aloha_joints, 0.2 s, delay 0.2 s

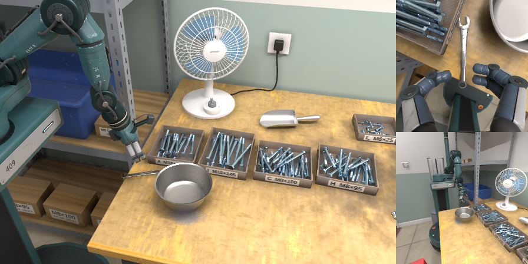R joints -94 81 45 132 -20 -17 94, 350 232 86, 30 17 -94, 48 -88 0, 28, tips 0 -22 108, 10 21 109, -10 21 109. Torso joints 715. Camera 716 -532 802, -19 77 -61, 97 24 0
[-1.632, 1.410, 0.788, 2.297, -0.348, -0.293, 1.643, 0.27, 0.000, -0.022, 0.108, 0.010, 0.021, 0.109, -0.010, 0.021, 0.109, 0.715]

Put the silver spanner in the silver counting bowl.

[-1.436, 1.138, 0.912, 2.171, -0.389, -0.095, 1.786, 0.27, 0.000, -0.022, 0.108, 0.010, 0.021, 0.109, -0.010, 0.021, 0.109, 0.715]
